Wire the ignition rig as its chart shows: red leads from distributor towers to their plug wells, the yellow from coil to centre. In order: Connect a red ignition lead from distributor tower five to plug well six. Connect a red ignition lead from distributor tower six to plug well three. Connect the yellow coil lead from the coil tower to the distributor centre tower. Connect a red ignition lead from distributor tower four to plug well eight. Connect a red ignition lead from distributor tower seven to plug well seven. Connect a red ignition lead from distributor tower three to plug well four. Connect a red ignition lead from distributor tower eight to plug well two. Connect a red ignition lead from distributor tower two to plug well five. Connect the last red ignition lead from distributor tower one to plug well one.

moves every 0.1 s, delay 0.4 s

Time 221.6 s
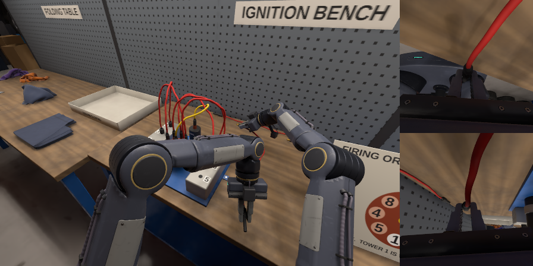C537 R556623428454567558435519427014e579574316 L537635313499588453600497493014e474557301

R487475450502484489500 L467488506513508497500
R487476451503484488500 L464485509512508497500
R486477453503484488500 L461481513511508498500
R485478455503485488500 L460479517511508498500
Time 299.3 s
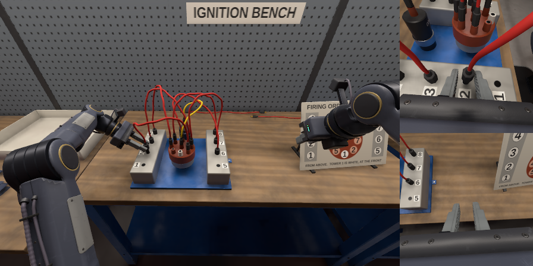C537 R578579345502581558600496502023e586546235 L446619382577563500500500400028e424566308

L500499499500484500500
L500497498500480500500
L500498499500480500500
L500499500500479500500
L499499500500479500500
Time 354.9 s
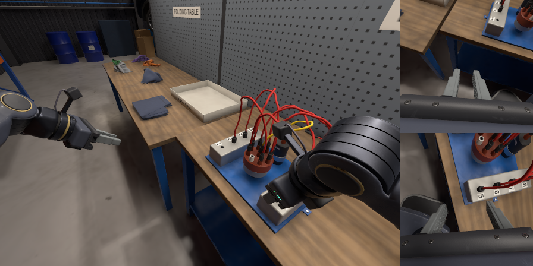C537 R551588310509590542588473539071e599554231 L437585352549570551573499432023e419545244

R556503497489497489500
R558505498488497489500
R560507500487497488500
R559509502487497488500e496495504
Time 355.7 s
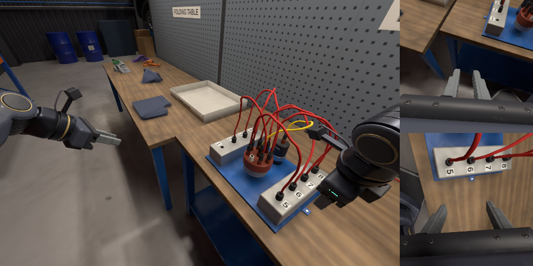C537 R582590309525594523580466550071e599555227 L437585352549570551573499432023e419545244

R555513512487496489500
R555513514487495489500
R554512515487495489500
R554512515488495490500
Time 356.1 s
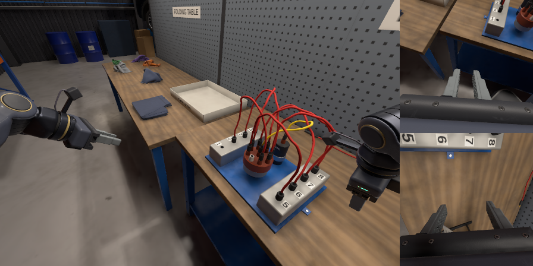C537 R606595312540592506571465561071e595551231 L437585352549570551573499432023e419545244

R555512516488495490500
R556512516489495491500
R555511515489494491500
R555511513490494492500
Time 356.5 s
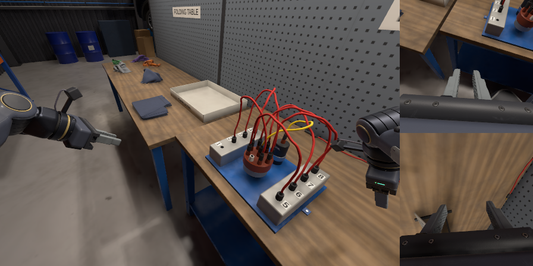C537 R629601317553585492562468572071e586544245 L437585352549570551573499432023e419545244

R555511511490494493500
R557511510491494493500
R556510509491494493500
R555510508492494494500
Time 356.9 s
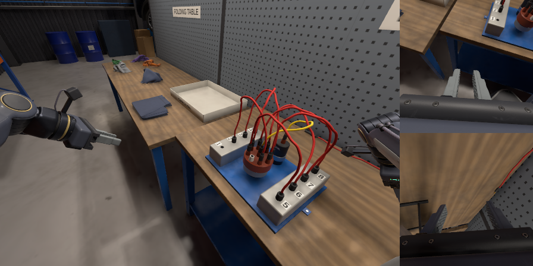C537 R652606324563575482553475581071e578542267 L437585352549570551573499432023e419545244

R557511506492494494500
R556511504493494495500
R556511502494494495500
R557511501494494496500
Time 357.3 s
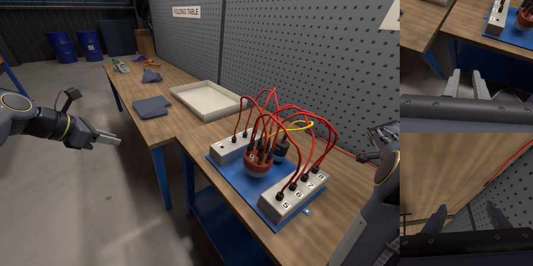C537 R675610328572566477545482588071e580550287 L437585352549570551573499432023e419545244

R556512500494494496500
R557514499494493496500
R555515499495492497500
R553518498496492498500
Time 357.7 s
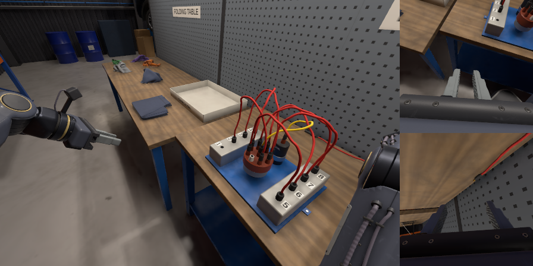C537 R698615329578558476537490592071e591562298 L437585352549570551573499432023e419545244

R544524498497493500500
R535529498499493502500
R522527499500495502500
R511519499501497501500
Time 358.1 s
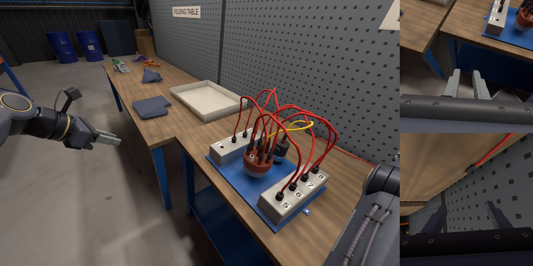C537 R721620329582552478528497596071e607579302 L437585352549570551573499432023e419545244

R503510500
hold
hold
hold
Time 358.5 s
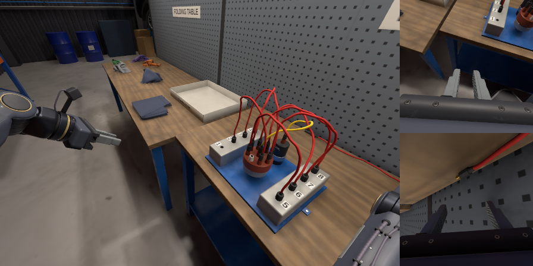C537 R736631329583553483520500598071e620599299 L437585352549570551573499432023e418545244

R501512500499498502491
R501518500499495502500
R500527501499492502500
R500528501499492501500
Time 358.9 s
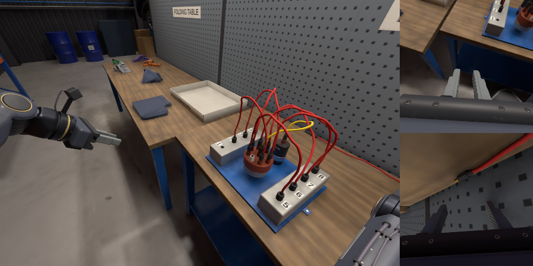C537 R737632329584553485518499598070e621600299 L437585352549570551573499432023e419545244

R499520501500494500500
R498517500
R498512499
R499507499
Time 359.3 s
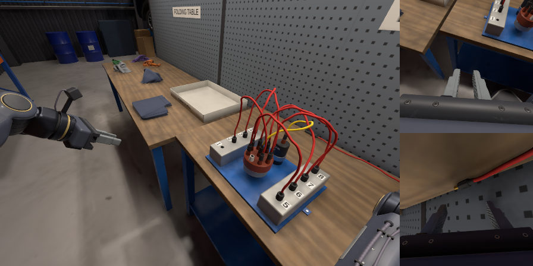C537 R737639329584554491510500599061e619596298 L437585352549571551573499432023e419545244

hold
R499500499
hold
R499499499500500500460
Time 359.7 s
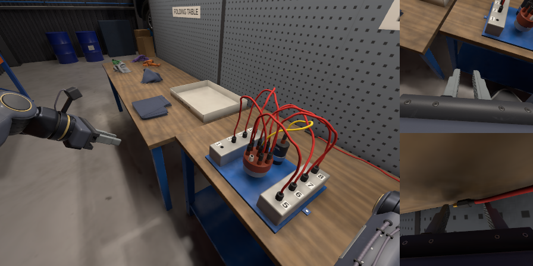C537 R737645330584554494507500600061e619597298 L437585352549571551573499432023e418545244

R499499499500500500460
R499499499500500500460
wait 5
R499499499500500500460
R499499499500500500460
R499499500500500500466
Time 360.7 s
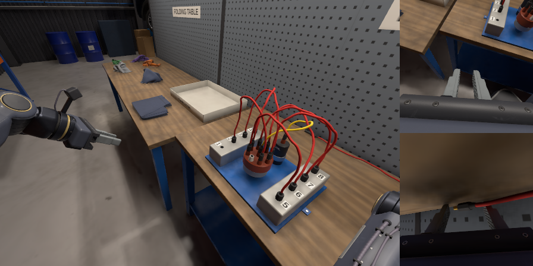C537 R737646330584554494507500600061e619597298 L437585352549571551573499432023e419545244

hold
hold
hold
hold
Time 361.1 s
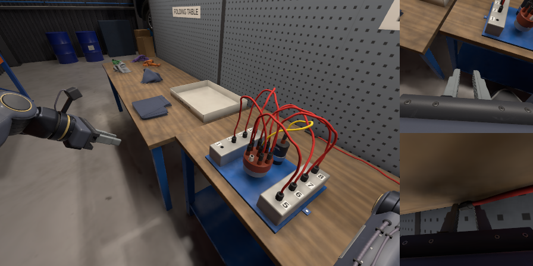C537 R737646330584554495506500600021e619597299 L437585352549570551573499432023e419545244

hold
R500493498
R499485497
R499472495500502497500
R497465491499505493500
R495460483498510489500
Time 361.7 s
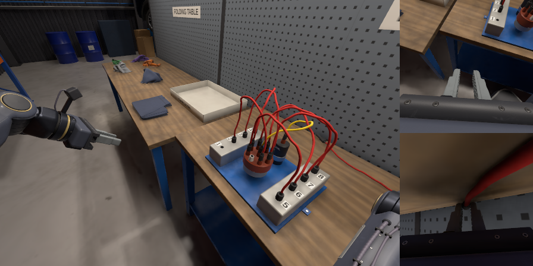C537 R737646330584554494506500600014e619597299 L437585352549570551573499432023e419545244

R493459474498513487500
R490458466499514486500e476481515
R487457461500515487500e476481513
R483455459501516488500
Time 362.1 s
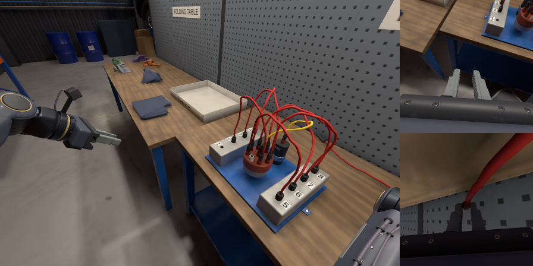C537 R737637328586550491510500600014e617592299 L437585352549571551573499432023e418545244

R482456459502516489500
R480455461503516490500
R478454463504517491500
R476453466504517491500
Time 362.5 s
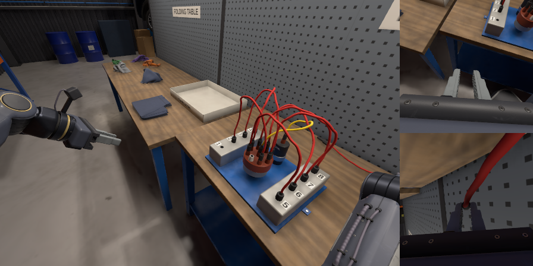C537 R733620315590534474528498596014e608584304 L437585352549571551573499432023e418545244

R474453468505517492500
R470453471506517492500
R466455474506518493500
R462460476507518494500
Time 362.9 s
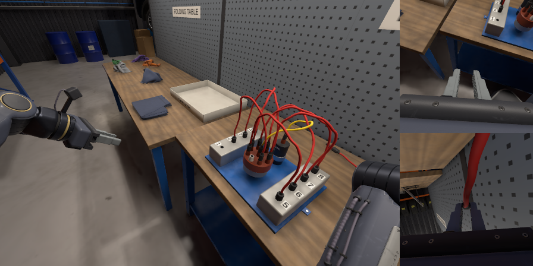C537 R725601299586522455548489587014e600575305 L437585352549571551573499432023e419545244

R458464477508518495500
R451469478508518495500
R447475480508518496500
R445483481508517497500e474482494
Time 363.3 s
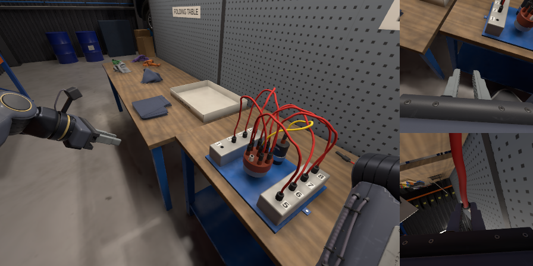C537 R713582287575517436566476571014e594567302 L437585352549571551573499432023e419545244

R442489481509517498500
R440495482509517498500
R441501483508517499500
R441508485508516500500
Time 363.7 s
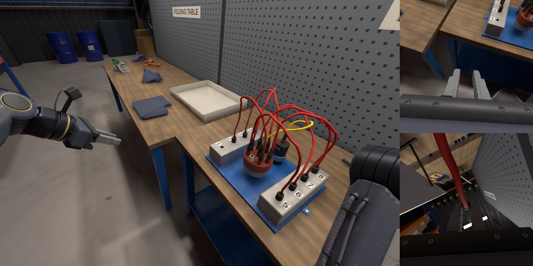C537 R695570278559521422579463550014e586559299 L437585352549571551573499432023e419545244

R441514485508515501500
R443519485508515501500e474488486
R445523486508515501500e475491489
R447528487508514502500e477493490
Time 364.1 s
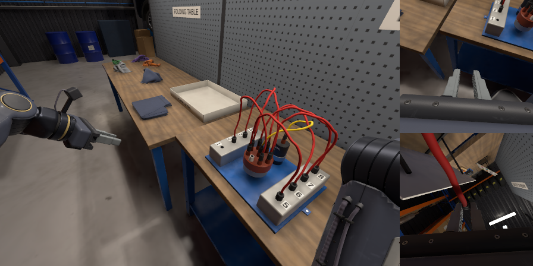C537 R671567270541529413586456525014e574551293 L437585352549571551573499432023e419545244

R449533488508514503500
R452537489508514504500
R454540491507514504500
R457543493507513504500
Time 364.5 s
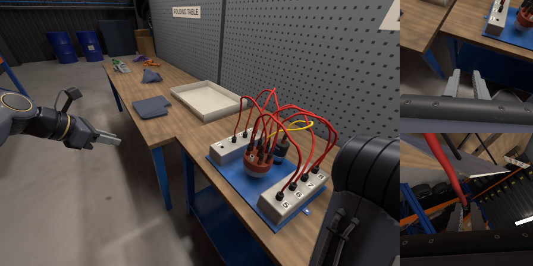C537 R647575264522539411589454502014e563545287 L437585352549571551573499432023e419545244

R460545495507513505500
R464548498507514507500
R468550502507514508500
R473551507507513509500
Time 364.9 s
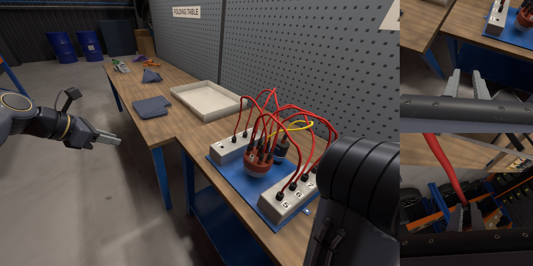C537 R627590259503549413589459480014e554543284 L437585352549570551573499432023e419545244

R478553510507511511500
R483552510507508513500
R486550508506506515500e532517524
R488545502505503514500e527520526
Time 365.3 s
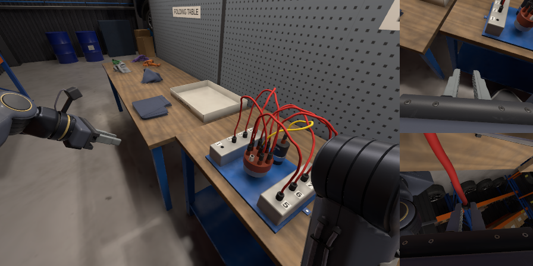C537 R612610258482555419586469460014e555544285 L437585352549570551573499432023e419545244

R489539495504501511500e522518521
R491529491503500506500
R494519491
R497509495
